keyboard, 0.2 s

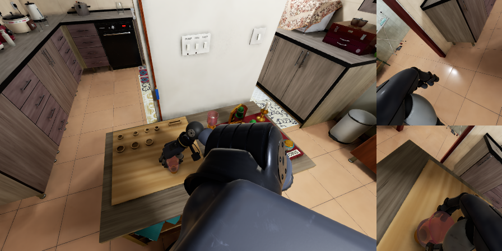R -73 643 355, 0 100 0, -98 0 -20, 45, tips 15 15 124, 24 75 125, 6 75 125, -10 40 63, -21 39 57. L -469 429 -211, 0 100 0, 96 0 -29, 96, tips 15 12 123, 21 -106 124, 4 -106 125, -13 -107 122, -28 -104 102. Base. Head -61 47. Camera 726, 0 73 68, 100 0 0

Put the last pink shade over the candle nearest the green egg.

R> d5 r21 w3 e1 x15 middle 0 -2 0 ring 0 0 -1 little 0 0 -1
